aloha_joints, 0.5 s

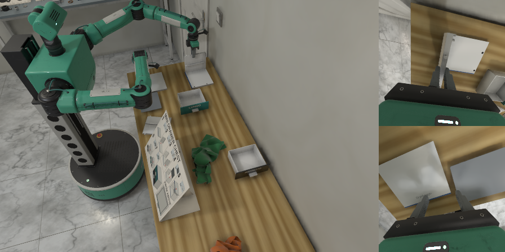R joints 86 -4 -95 97 -95 86 -85, 419 162 68, -1 0 -100, 10 -100 0, 70. L joints 102 38 -112 65 107 -82 39, 731 349 140, -3 -2 -100, 27 -96 1, 11. Torso joints 578. Base. Camera 718 -1082 1148, -2 63 -78, 100 -2 -4
[1.785, 0.664, -1.953, 1.129, 1.860, -1.438, 0.684, 0.10, 1.493, -0.062, -1.656, 1.689, -1.652, 1.498, -1.480, 0.64, 0.578, 0.000, 0.000, 0.000]

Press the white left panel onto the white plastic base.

[1.750, 0.654, -1.951, 1.106, 1.857, -1.420, 0.671, 0.00, 1.492, -0.064, -1.656, 1.678, -1.649, 1.498, -1.489, 0.64, 0.577, 0.000, 0.000, 0.000]
